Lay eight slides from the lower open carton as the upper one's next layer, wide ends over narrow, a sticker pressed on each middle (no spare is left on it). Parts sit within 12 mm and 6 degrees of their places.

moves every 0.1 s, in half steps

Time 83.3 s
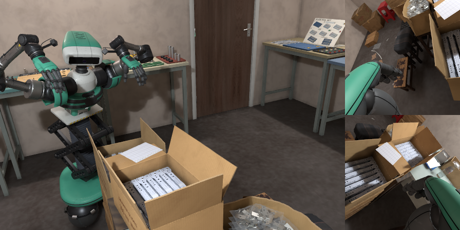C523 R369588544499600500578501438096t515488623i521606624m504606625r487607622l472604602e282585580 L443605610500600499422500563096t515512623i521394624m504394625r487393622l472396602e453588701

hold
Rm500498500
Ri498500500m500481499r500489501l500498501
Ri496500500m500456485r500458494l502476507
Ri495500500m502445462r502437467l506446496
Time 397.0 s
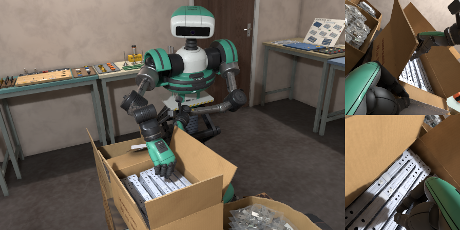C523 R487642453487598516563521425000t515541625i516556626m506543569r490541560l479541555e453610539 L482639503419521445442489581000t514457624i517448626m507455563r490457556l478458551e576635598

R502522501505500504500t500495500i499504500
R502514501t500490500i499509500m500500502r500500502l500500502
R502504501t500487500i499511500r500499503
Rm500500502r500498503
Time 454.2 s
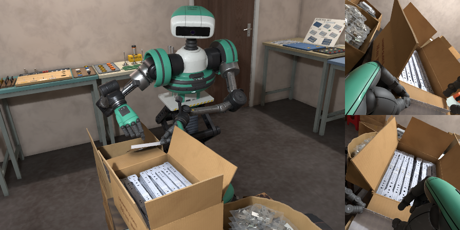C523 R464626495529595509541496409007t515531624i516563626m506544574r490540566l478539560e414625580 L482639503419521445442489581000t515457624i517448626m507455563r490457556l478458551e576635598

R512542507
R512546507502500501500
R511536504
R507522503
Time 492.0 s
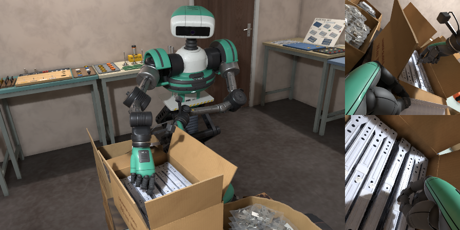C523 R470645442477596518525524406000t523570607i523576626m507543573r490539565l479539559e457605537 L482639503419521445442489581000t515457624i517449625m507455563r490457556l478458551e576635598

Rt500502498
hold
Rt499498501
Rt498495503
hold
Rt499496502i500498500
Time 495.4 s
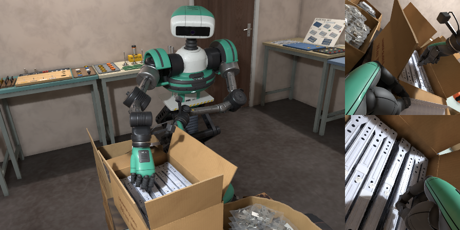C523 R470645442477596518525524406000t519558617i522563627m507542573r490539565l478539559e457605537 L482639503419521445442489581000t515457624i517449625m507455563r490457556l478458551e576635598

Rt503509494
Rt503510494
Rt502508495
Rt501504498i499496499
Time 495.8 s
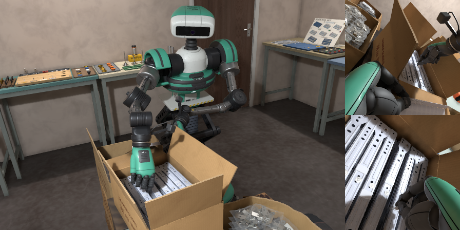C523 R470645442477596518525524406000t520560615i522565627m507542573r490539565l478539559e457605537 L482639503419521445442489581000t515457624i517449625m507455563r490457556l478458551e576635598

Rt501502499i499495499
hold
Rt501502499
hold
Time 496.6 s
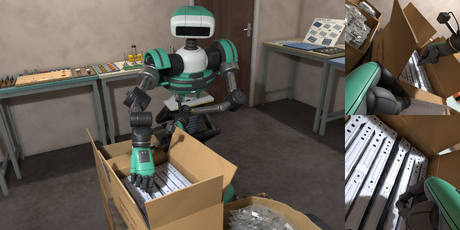C523 R470645442477596518525524406000t519559616i522565627m507542573r490539565l478539559e457605536 L482639503419521445442489581000t515457624i517449625m507455563r490457556l478458551e576635598

R497506490498500499500
R502508490496500500500 Lt502475488
R502506490488500497500
R500506494479500494500
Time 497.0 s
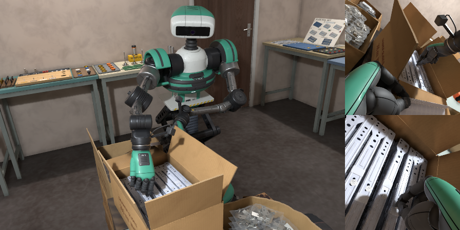C523 R470647440478596516525522406000t519559616i522565627m507542573r490539565l478539559e458605536 L482639503419521445442489581000t515457624i517449625m507455563r490457556l478458551e575635598

R497508497467500491500
R498510499459502490500
R497512501451502487500
R497512501450500486500
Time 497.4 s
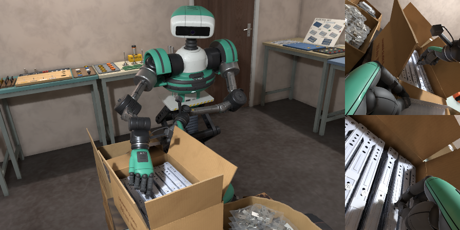C523 R470648438485598486525490404000t519559616i522565627m507542573r490539565l478539559e442617546 L482639503419521445442489581000t515457624i517449625m507455563r490457556l478458551e576635598

R499512502453500488500
R500512500457500489500
R500512500465500490500
R500508500473500491500
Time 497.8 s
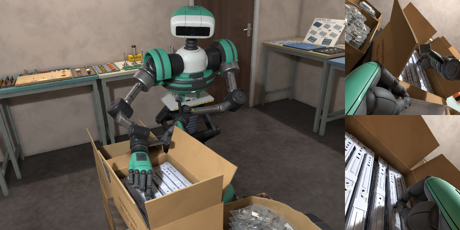C523 R471650437493590457524460412000t519559616i522565627m507542573r490539565l478539559e433624556 L482639503419521445442489581000t515457624i517449625m507455563r490457556l478458551e576635598

R500504500483500495500
hold
hold
hold
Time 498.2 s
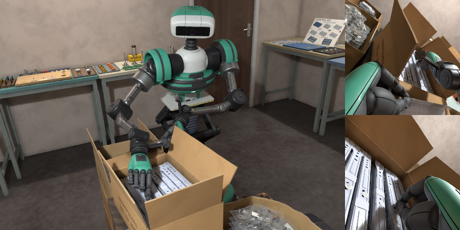C523 R471651437495587450523453415000t519559616i522565627m507542573r490539565l478539559e432626558 L482639503419521445442489581000t515457624i517449625m507455563r490457556l478458551e576635598

Rt500494503
hold
hold
hold
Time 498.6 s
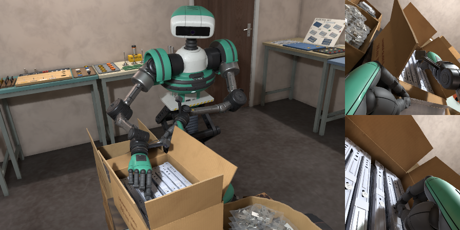C523 R471650437495587450523453415000t519555617i521564627m507542573r490539565l478539559e432626558 L482639503419521445442489581000t515457624i517449625m507455563r490457556l478458551e576635598

Rt500497502
hold
hold
hold
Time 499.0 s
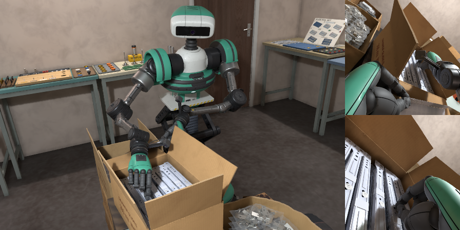C523 R471650437495587450523453415000t519555618i521563627m507542573r490539565l478539559e432626558 L482639503419520445442489581000t515457624i517449625m507455563r490457556l478458551e575635598

hold
hold
R499502502
hold
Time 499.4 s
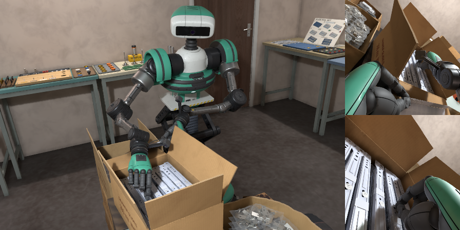C523 R471650437495587450523453415000t519555618i521563627m507542573r490539565l478539559e432626558 L482639503419520445442489581000t515457624i517449625m507455563r490457556l478458551e575635598

R500502500
hold
hold
R500504500i500498499
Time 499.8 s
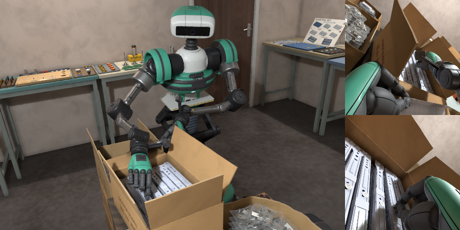C523 R471650437495587450523452415000t519555618i521563627m507542573r490539565l478539559e432626558 L482639503419520445442489581000t515457624i517449625m507455563r490457556l478458551e575635598

hold
hold
hold
hold
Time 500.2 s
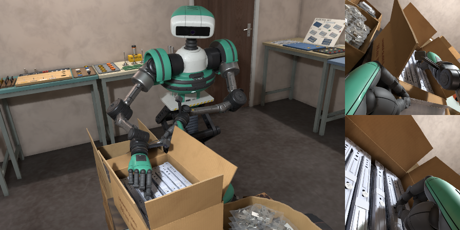C523 R471651437495587450523452415000t519554619i521564627m507542573r490539565l478539559e432626558 L482639503419520445442489581000t515457624i517449625m507455563r490457556l478458551e575635598

Ri500502500
Ri499502500
Ri499502500
Rt499496502i499503500
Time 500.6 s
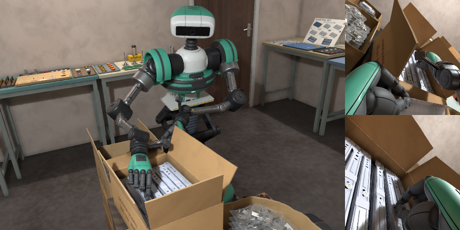C523 R471651437495587450523453415000t519554618i521566627m507542573r490539565l478539559e432626558 L482639503419520445442489581000t515457624i517449625m507455563r490457556l478458551e575635598

Rt499494502i500503500
Rt499493503i501504501
Rt499492503i501504501
Rt499493502i501504500
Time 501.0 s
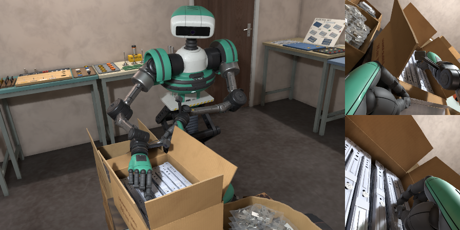C523 R471651437495587450523452415000t518553618i521570627m507542573r490539565l478539559e432626558 L483639503419520445442489581000t515457624i517449625m507455563r490457556l478458551e576635598

R500504500i500502500
Rt499496502i500503500e496494499
Rt500500501i500504500
Rt501503500
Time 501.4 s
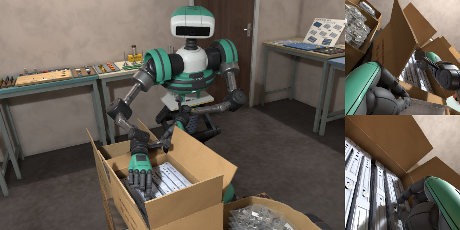C523 R471651437495587450523452415000t518553618i522574627m507542573r490539565l478539559e431626558 L482639503419520445442489581000t515457624i517449625m507455563r490457556l478458551e575635598

Rt501504499i500503500
Ri500504500
Rt500500501i500504500
Rt499496502
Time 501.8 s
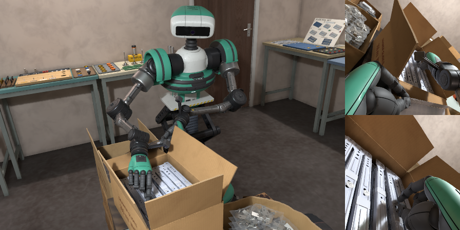C523 R471651437495587451523453415000t519557617i522579627m507542573r490539565l478539559e431626558 L482639503419521445442489581000t515457624i517449625m507455563r490457556l478458551e575635598

R502496501t498492503i500502500
R502494501t498491503
R500494500t498491503
hold
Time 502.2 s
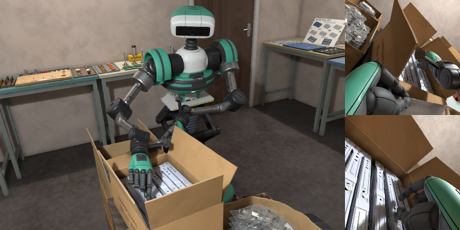C523 R471650437495587450523453415000t517551619i522581627m507542573r490539565l478539559e431625558 L482639503419520445442489581000t515457624i517449625m507455563r490457556l478458551e575635598

R500502500t499496502 Lt501474488i505525487
R500508500t500500501
R500512500t500503500
Rt501504499
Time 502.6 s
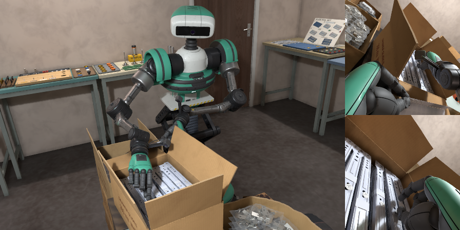C523 R471651437495587450523452415000t517553619i522581627m507542573r490539565l478539559e431626558 L482639504419520445442489581000t515457624i517448625m507455563r490457556l478458551e575635598

R501510498t501502500
R501506498t500499501
Rt499494503
Rt499492503
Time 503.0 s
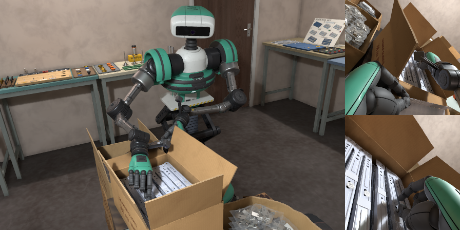C523 R471651437495587450523452415000t517557617i522581627m507542573r490539565l478539559e431626558 L482639503419520445442489581000t515457624i517448625m507455563r490457556l478458551e575635598

Rt500493503
R500506500t500493503
R500508500t500491503
Rt500491504
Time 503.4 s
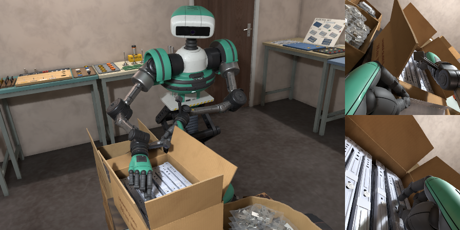C523 R471651437495586450523452415000t517556617i522581627m507542573r490539565l478539559e432626558 L482639504419520445442489581000t515457624i517448625m507455563r490457556l478458551e575635598

R500508500t500491504
Rt500490504
Rt501490504
hold
R499510502
Rt501491505
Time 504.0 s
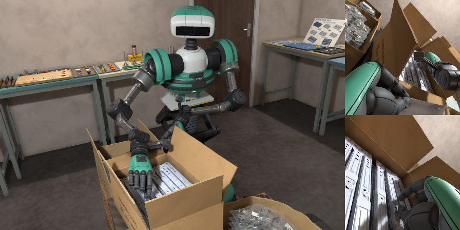C523 R471651437495586450523452415000t518556617i522581627m507542573r490539565l478539559e432626558 L482639504419520445442489581000t515457624i517448625m507455563r490457556l478458551e575635598

R501512503t501492505
R502512501t502493504
Rt502491505
Rt502489506
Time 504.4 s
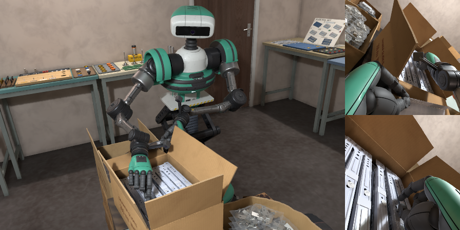C523 R471652437495586450523452415000t518557617i522581627m507542573r490539565l478539559e432626558 L482639504419520445442489581000t515457624i517448625m507455563r490457556l478458551e575635598

Rt502488506
R500506500
R501490498504500501500
R503472499510500502500 Lt503474488
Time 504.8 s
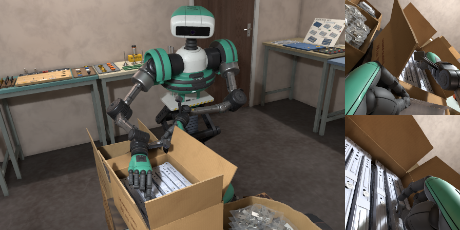C523 R471651437495587450523453415000t519554619i522581627m507542573r490539565l478539559e432626558 L482639503419521445442489581000t515457624i517448625m507455563r490457556l478458551e575635598

R500462500522500504500t500489505
R499460502529500507500t499498501
R499464504529498507500t499505498i500502500
R501472503524498505500t499507497
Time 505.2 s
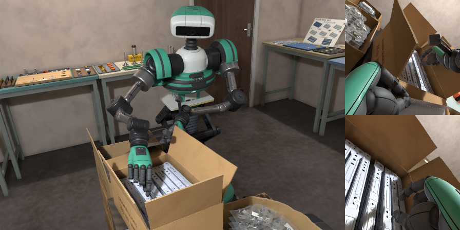C523 R471644437491593464524467409001t519545623i522581627m507542573r490539565l478539559e434619552 L482639503419520445442489581000t515457624i517448625m507455563r490457556l478458551e576635598

R499484502514500503500t499506497i499502499
Ri500502499
Rt500502499i500502499
hold
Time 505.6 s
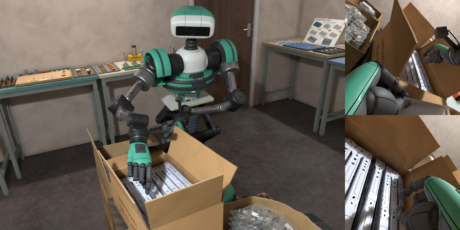C523 R470642438489596472525476406000t518552619i521584626m507542573r490539565l478539559e436618550 L482639503419521445442489581000t515457624i517448625m507455563r490457556l478458551e575635598

R498492510501498498500t497479505i494498499m500501502r500501501
R491478537505498493500i494492499
R483464569509496489500i495489500
R480454593511494483500i498488500
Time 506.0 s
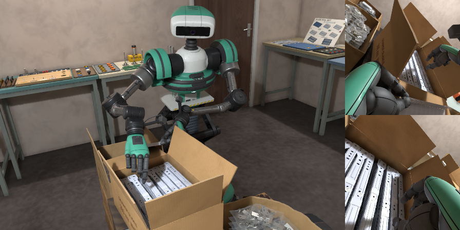C523 R469637448495597476526478406012t515532624i515575626m507543574r490540566l478539559e429616554 L482639503419521445442489581000t515457624i517448625m507455563r490457556l478458551e576635598

R481456596513492484500i500488500e415446556
R491466576512492486500t500501500i500496500
R497478557511494489500t500505499i500496499m500500499r500500499l500500499
R498484547511496489500t500499500i500496500m500501500r499500500l501500500e462442530
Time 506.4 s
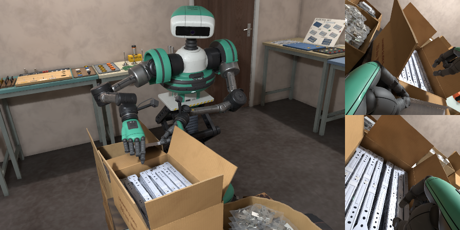C523 R467631464505598483528482406006t515534624i515567625m507543574r490540566l478539559e414605564 L482639503419520445442489581000t515457624i517448625m507455563r490457556l478458551e576635598

R500486548511496489500t500501500i500497500e469454529
R506484561512492487500t500497500i500501500r500500501l500500501e483514532
R507486580515490484500t500499500i500499500
R502482591518490481500t500503499i500495499m500500499r500500499l500500499
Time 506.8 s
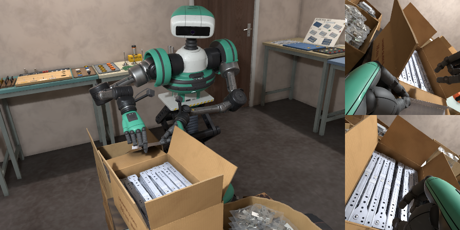C523 R469628478516598492532487406008t515532624i515565625m507544574r490540566l478539560e410607572 L483639503419521445442489581000t515457624i517448625m507455563r490457556l478458551e576635598

R501482600521488480500t500499500i500497500m499500500r500500499l501500500
R503488594520488482500t500503499i500497499m500500499l501500499
R503502579519488486500t500498501i500500501m500500501l500500501
R504510553513492490500t500502500i500498500m500499500l500500499
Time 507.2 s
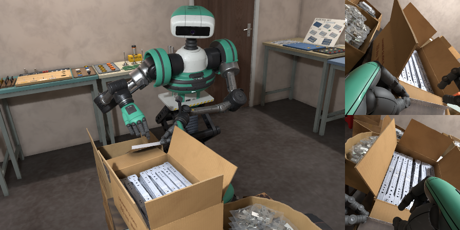C523 R470626496528596506538495408005t515533624i515562625m507544574r490540566l479539559e412621580 L482639503419520445442489581000t515457624i517448625m507455563r490457556l478458551e576635598

R503508525509496495500t501505499i501494499m500500498r500500498l500500498
Rt500498500i500501500m499500500r500500501l501500500
Rm500500501r500500501l500500501
Ri499504501
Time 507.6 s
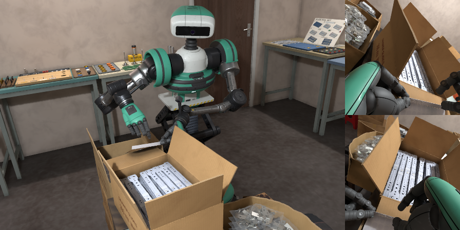C523 R470627498529595508538496408005t515532624i516562625m506544574r490540566l479539559e412623582 L482639503419521445442489581000t515457624i517448625m507455563r490457556l478458551e575635598

R504508501502496501500
R511530500505488504500
R516544498507484505500
R515542500
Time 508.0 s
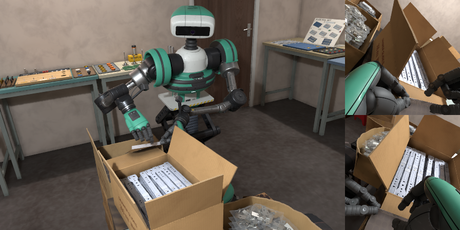C523 R472634498526596514546501411007t515531624i515562626m506543575r490540566l478539559e412622581 L482639503419521445442489581000t515457624i517448625m507455563r490457556l478458551e575635598

R510530502502496501500
R505514504
hold
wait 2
R498500499t500504500i501494500
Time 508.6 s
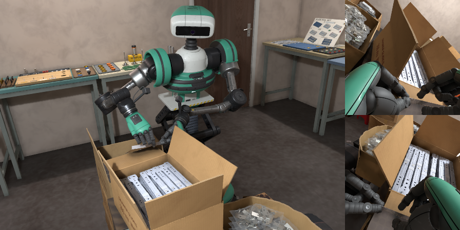C523 R473636499526596515546501411007t515531624i515562626m506543575r490540566l478539559e412623581 L482639503419521445442489581000t515457624i517448625m507455563r490457556l478458551e575635598

R498502499
Rt500504500i501494500
Rt500504500i501494500
Ri500494500
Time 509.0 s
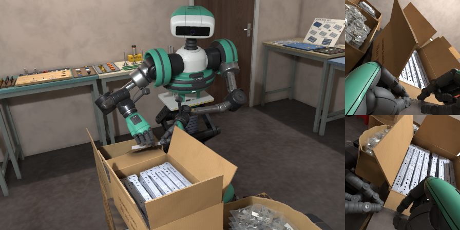C523 R473637498526596515546501411000t515535624i516556626m506543575r490540566l478539559e412623581 L482639503419521445442489581000t515457624i517448625m507455563r490457556l478458551e575635598

Rt500504500
Rt500504500
Rt500504500
Rt500501499i501496499
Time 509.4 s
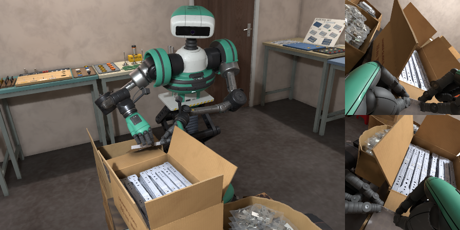C523 R473637498526596515546501411000t515539625i517552626m506543575r490540566l478539559e412623581 L482639503419521445442489581000t515457624i517448625m507455563r490457556l478458551e575635598

Rt500505498i501492497m500500497r500500498l501500498
Rt501506498i502491497r500500497
Rm500500497l501500497
Rm500500497r500500497
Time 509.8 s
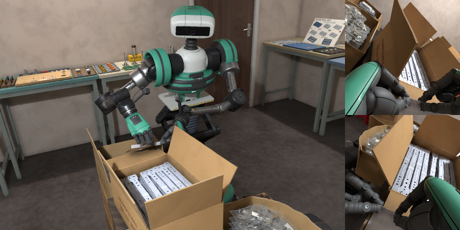C523 R473637498526596514546501411000t515539624i517550625m506544572r490540564l479539557e412623581 L482639503419521445442489581000t515457624i517448625m507455563r490457556l478458551e576635598

Rm500500497r500500497l501500497
Rm500500497r500500497
R498496499
R496494499m500500497r500501497l500501498
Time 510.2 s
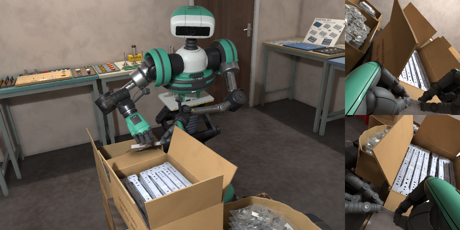C523 R473637498526596515546501411000t516539624i518550625m506544568r490540560l479539555e412623581 L482639503419520445442489581000t515457624i517448625m507455563r490457556l478458551e576635598

R495492496
R493492495
R491490496t499507497m500501498r499501499l500501499
R489490496
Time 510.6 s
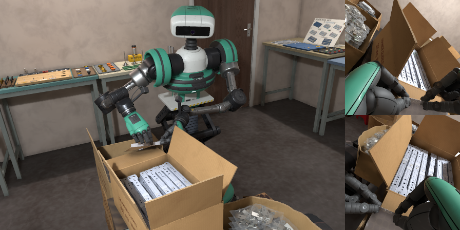C523 R472636498526596515546501411000t516539624i518550625m506544566r490541558l479540553e412622581 L482639503419520445442489581000t515457624i517448625m507455563r490457556l478458551e575635598

R491488496
R491488494t500507498r500501499
R490488494
R491490496
